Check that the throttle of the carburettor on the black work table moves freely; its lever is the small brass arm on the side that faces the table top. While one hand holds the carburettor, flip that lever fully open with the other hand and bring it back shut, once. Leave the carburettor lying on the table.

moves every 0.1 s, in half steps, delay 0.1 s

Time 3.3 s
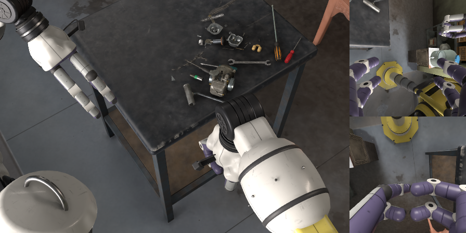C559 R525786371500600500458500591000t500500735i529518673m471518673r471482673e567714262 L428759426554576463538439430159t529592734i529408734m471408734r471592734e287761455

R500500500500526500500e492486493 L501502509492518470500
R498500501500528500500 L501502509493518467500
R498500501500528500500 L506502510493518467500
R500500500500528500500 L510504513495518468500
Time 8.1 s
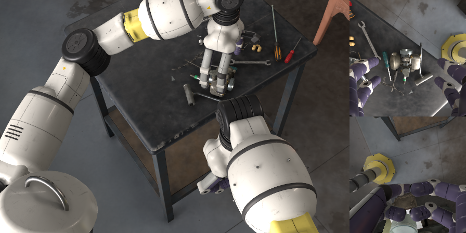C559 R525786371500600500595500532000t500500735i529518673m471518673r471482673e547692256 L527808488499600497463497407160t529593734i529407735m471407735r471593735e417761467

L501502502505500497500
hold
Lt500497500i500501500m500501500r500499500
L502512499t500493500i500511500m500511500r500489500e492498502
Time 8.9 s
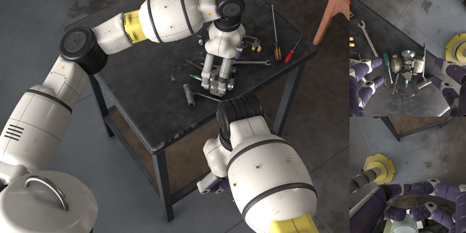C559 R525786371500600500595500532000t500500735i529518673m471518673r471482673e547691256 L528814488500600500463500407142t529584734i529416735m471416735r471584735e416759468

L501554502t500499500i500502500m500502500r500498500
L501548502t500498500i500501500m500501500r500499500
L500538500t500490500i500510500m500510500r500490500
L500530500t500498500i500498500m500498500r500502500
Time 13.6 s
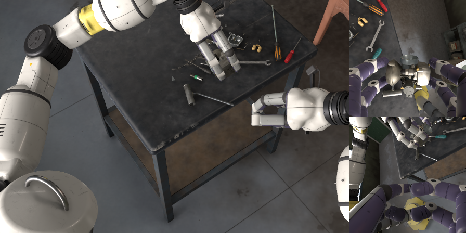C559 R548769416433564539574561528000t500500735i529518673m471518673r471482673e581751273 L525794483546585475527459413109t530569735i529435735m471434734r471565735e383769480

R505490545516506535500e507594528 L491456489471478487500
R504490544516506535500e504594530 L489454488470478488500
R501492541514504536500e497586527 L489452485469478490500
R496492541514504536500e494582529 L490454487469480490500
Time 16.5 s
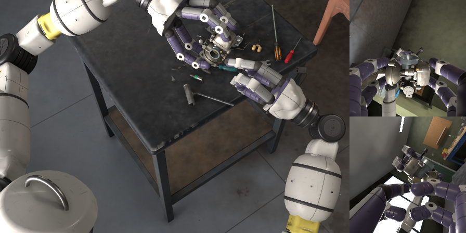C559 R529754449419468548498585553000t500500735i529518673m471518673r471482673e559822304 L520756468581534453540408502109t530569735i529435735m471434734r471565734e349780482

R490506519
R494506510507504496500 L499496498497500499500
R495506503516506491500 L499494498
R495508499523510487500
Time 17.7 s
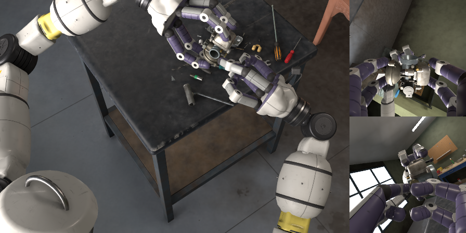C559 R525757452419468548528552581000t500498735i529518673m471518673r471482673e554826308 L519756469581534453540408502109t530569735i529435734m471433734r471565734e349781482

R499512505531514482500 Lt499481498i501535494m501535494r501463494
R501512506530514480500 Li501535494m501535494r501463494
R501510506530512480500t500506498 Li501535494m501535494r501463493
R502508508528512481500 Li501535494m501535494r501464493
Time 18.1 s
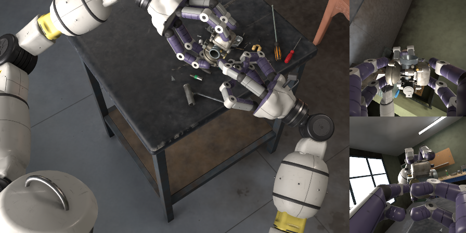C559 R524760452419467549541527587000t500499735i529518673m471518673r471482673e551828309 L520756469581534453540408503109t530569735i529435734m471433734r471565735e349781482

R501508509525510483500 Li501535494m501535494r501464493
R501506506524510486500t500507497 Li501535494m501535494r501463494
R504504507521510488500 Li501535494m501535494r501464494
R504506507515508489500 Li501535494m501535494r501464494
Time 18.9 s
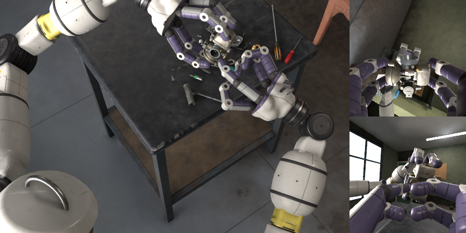C559 R524761454419467548553493585000t500499736i529518673m471518673r471482673e548828311 L520756469582534454540408503109t530569735i529435734m471433734r471565734e349781482

R502502503 Li501535494m501536494r501464494
Li501535494m501536494r501464494
Rt500509495 Li501535494m501535494r501464494
R501502502491498505500 Li501535494m501535494r501464494
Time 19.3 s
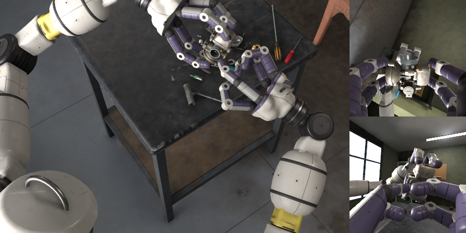C559 R524761454419467548553493585000t500498735i529518673m471518673r471482673e548828311 L520756469582534454540408502109t530569735i529435734m471433734r471565734e349781482

R502500499484494509500e509498492 Li501535494m501535494r501464494
R501498497477492513500 Li501535494m501535494r501464494
R502496496472490516500t499504499 Li501535494m501535494r501464494
R502496496469490518500 Li501535494m501535494r501464494
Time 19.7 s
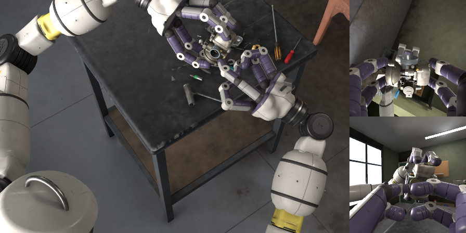C559 R524761453418467548549504587000t500500734i529518673m471518673r471482673e549828310 L520756469582534454539408503109t530569735i529435734m471433734r471565734e349781482

R503494494469488518500 Li501535494m501535494r501464494
R501494495469488518500t500506497 Li501535494m501535494r501464494
R502492496467488519500 Li501535494m501535494r501464494
R502492496468488521500t501508495 Li501535494m501535494r501464494
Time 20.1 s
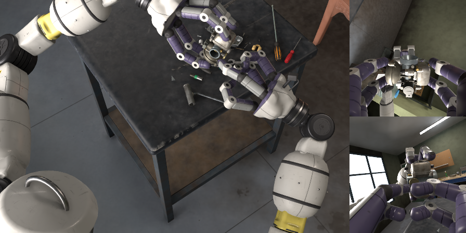C559 R524759452419468548540530587000t499499735i529518673m471518673r471482673e551828309 L520756469582534453540408503109t530569735i529435734m471433734r471565734e349781482

R505492497468488521500 Li501535494m501535494r501464494
R504492500469488518500t501505497 Li501535494m501535494r501463494
R506492499469488518500t501503498e515484494 Li501535494m501535494r501463494
R506492499469488518500t501503499e514484492 Li501535494m501535494r501463494
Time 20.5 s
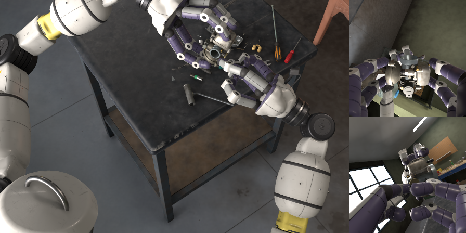C559 R524757452419468548526554580000t500501733i529518673m471518673r471482673e553827308 L520756469582534453540408503109t530569735i529435734m471433734r471565734e349781482

R507494500470488520500t501503499e510488494 Li501535494m501535494r501464494
R506494503469488518500t501505498 Li501535494m501535494r501464494
R506494503467488519500t501504498 Li501535494m501535494r501464494
R506492503469490518500t501505499 Li501535494m501535494r501464494
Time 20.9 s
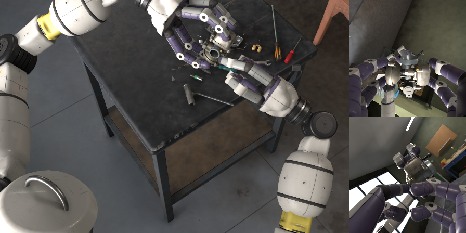C559 R525756452418468548510574567000t500499734i529518673m471518673r471482673e555824307 L519756469582534453540408503109t530569735i529435734m471433734r471565734e349781482

R507494500474492515500 Li501535494m501536494r501464494
R509494495484494509500 Li501535494m501536494r501464494
R510496485 Li501535494m501535494r501464494
R516498479 Li501535494m501535494r501464494
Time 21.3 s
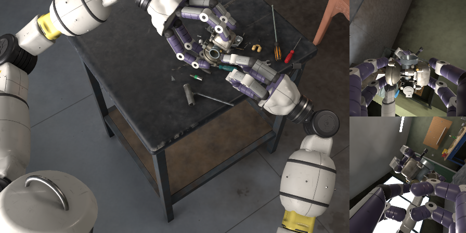C559 R526754452419468548497585552000t501500734i529518673m471518673r471482673e557821307 L519756469581534453540408503109t530569735i529435734m471433734r471565734e349781482

R524504477 L499496498i501535494m501535494r501464494
R530512480t499499501 Li501535494m501535494r501463494
R532518484t499497501 Li501535494m501535494r501463494
R522512490t499497501 Li501535494m501535494r501463494
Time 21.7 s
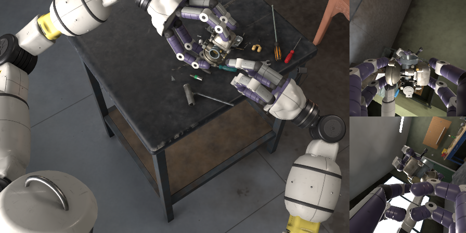C559 R531755448419468549498585552000t501504733i529518673m471518673r471482673e559823303 L519756468581534453540408503109t530569735i529435735m471433734r471565734e349781482

Li501535494m501535494r501464494
Rt500499501 Li501535494m501535494r501464494
R497498499500500500500 Li502535494m501535494r501463494
Li502535494m502535494r501463494
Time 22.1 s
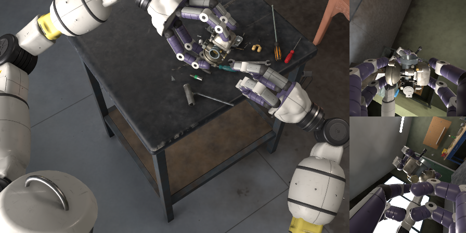C559 R533756446419468548498585552000t500501734i529518673m471518673r471482673e560823303 L519756468581533452540408503109t530569735i529435735m471433734r471565734e349781482

Li502535494m502535494r502463494
R500500500 Li502535494m502535494r502464494
Li502535494m502535494r502464494
R502500499499500498500 L500498500503500501500i502535494m502535494r502463494
R510502494498500492500 L501504502505502501500i502535494m502535494r502463494
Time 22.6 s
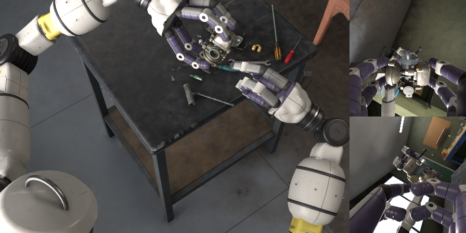C559 R534756446419468548498585552000t500500735i529518673m471518673r471482673e560824303 L519756468581533452540408503109t530569735i529435735m471433734r471565734e349781482

R523502487494498482500 L501510506510502501500i502535494m502535494r502463494
R532502479492498474500 L504520511517506502500i502535494m502535494r502463494
R539498475489498469500 L506528515524508502500i502535494m502535494r502464494
R541496474487498466500 L510534517531510505500i502535494m502535494r502464494
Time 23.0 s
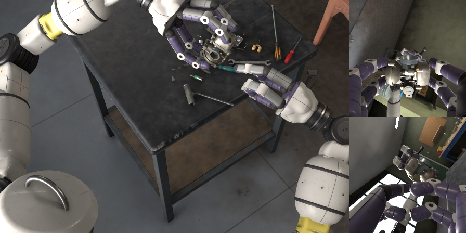C559 R537758444416477549505586550000t500500735i529518673m471518673r471482673e564817301 L520759470580538453540409495109t530569735i529435735m471433734r471565734e351780482

R540492477486498464500 L511540519534512506500i502535494m502535494r502463494
R536484479488498463500 L510542522536514507500i502535494m502535494r502463494
R534482478488498463500 L509544520535516508500i502535494m502535494r502463494
R532476479488498463500 L508542518535516508500i502535494m502535494r502464494
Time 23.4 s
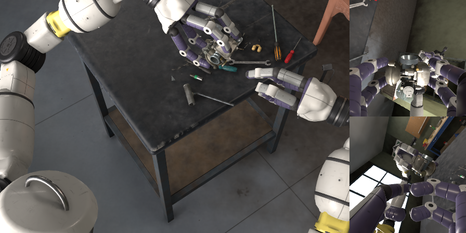C559 R546758439413501548525586544000t500500735i529518673m471518673r471482673e569798300 L522768474574551456542414470109t530569735i529435735m471433734r471565734e358778483

R532472479486498464500 L510544517536516509500i502535494m502535494r502463494e533478497
R525472483488498468500 L509540516536518509500i502535494m502535494r502463494e535476496
R520474486491500473500 L509540516534520510500i502535494m502535494r502463494e544478496
R514482492492500479500 L509542516531520510500i502535494m502535494r502463494e546482496
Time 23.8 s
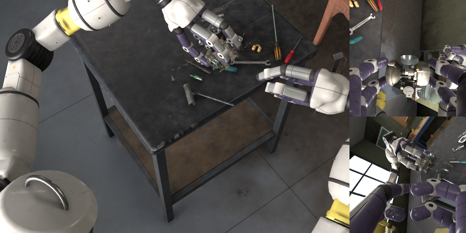C559 R552753435414524546543582538000t500500735i529518673m471518673r471482673e567776302 L523778478566565462540427445109t530569735i529435735m471433734r471565734e365775482

R510488494494500485500 L511540515531520510500i502535494m502535494r502464494e541482495
L508538514531522510500i502535494m502535494r502463494
L507538512532522511500i502535494m502535494r502463494
L509540511530522512500i502535494m502535494r502463494
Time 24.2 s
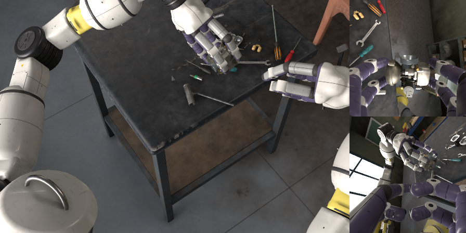C559 R555751433417534545551578535000t500500735i529518673m471518673r471482673e563764304 L525787481556576467533443424109t530569735i529435735m471434734r471565734e374772481

L509540511529524513500i502535494m502535494r502463494
L508536509526526513500i502535494m502535494r502463494
L507534508526526513500i502535494m502535494r502463494
L507536508526526513500i502535494m502535494r502463494
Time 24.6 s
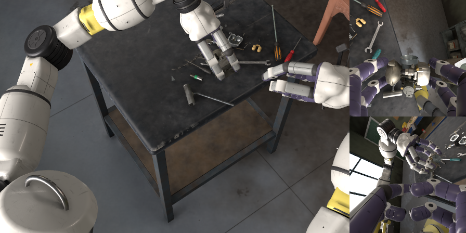C559 R555751433418535545552578535000t500500735i529518673m471518673r471482673e563764304 L526797484543586474521462410109t530569735i529435735m471434734r471565735e384769480

L507536508525526515500i502535494m502535494r502463494
L507538505525526515500i502535494m502535494r502463494
L507536505523528517500i502535494m502535494r502463494
L506536506521528516500i502535494m502535494r502463494
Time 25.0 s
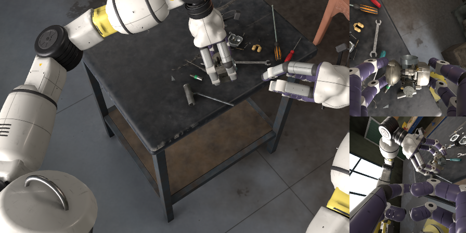C559 R555751433418535545552578535000t500500735i529518673m471518673r471482673e563764304 L527806486530594482505480402109t530569735i529435735m471434734r471565735e393767478

L507532505521528516500i502535494m502535494r502463494
L506534503519528517500i502535494m502535494r502463494
L505536501519530517500i502535494m502535494r502463493
L505538501516526516500i502535494m502535494r502463494
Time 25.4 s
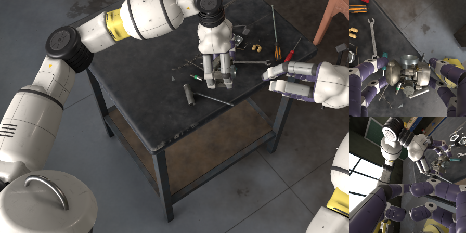C559 R555751433418535545552578535000t500500735i529518673m471518673r471482673e563764304 L527814488516598490484493401109t530569735i529435735m471434734r471565735e403766474

L504538502513522515500i502535494m502535494r502463494
L503534501511518515500i502535494m502535494r502463494
L503528501509514511500i502535494m502535494r502463494
L502524499506510506500i502535494m502535494r502463494
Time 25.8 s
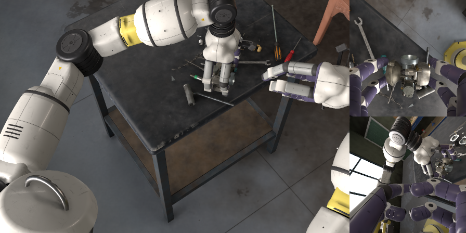C559 R555751433418535545552578535000t500500735i529518673m471518673r471482673e563764304 L528823489504600498468499405109t530569735i529435735m471434734r471565735e411766471

L500522500504506502500i502535494m502535494r502463493
L500516500i502535494m502535494r502463493
L500510500i502535494m502535494r502463493
L499502498i502535494m502535494r502463494
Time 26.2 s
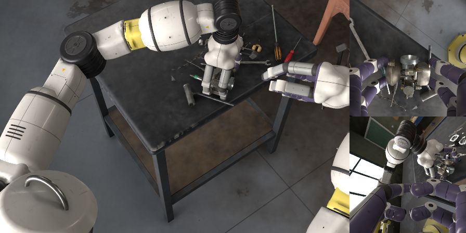C559 R555751434418535545552578535000t500500735i529518673m471518673r471482673e563764304 L528828489501600500462501407109t530569735i529435735m471434734r471565735e413768471

Li502535494m502535494r502463494
Li502535494m502535494r502463494
Li502535494m502535494r502463493
L500500500t500486499i501525497m501525497r501474497
Lt500496500i500507500m500507500r500492500
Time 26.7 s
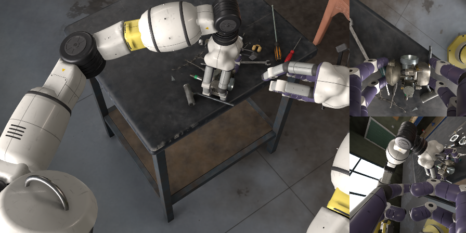C559 R555751433418535545552578535000t500500735i529518673m471518673r471482673e563764304 L528829489501600500463501407109t530569735i529435735m471434734r471565735e412768471

Lt500501500i500499500m500499500r500501500
Lt500503500i500497500m500497500r500503500
Lt500505500i500494500m500494500r500506500
Lt500513500i500484500m500486500r500516500
Lt500509500i500486500r500513500
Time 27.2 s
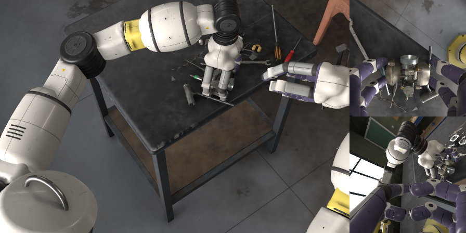C559 R555751433418535545552578535000t500500735i529518673m471518673r471482673e563764304 L528829489501600500462501407116t530573735i529431735m471430735r471569735e413768471

Lt500504500i500492500m500493500r500508500
Lr500501500
Li500501500
L500496500e499488498
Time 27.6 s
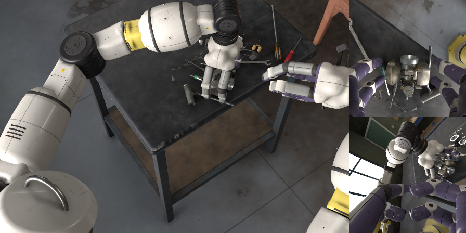C559 R555751433418535545552578535000t500500735i529518673m471518673r471482673e563764304 L528829489501600500463501407137t530581735i529418735m471419735r471581735e413769471

L500484500e502482496
L500466500e504484495
L500440500e507472492
L497422499
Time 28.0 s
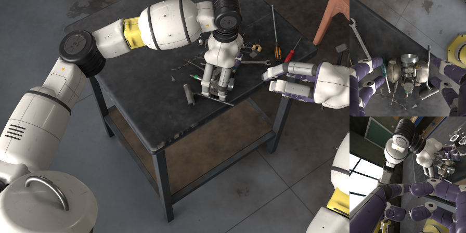C559 R555751433418535545552578535000t500500735i529518673m471518673r471482673e563764304 L528824489501600500463501407137t530581735i529419735m471419735r471581735e413766471

L491408492
L481404483
L479408480e490436487
L481418483e491432484
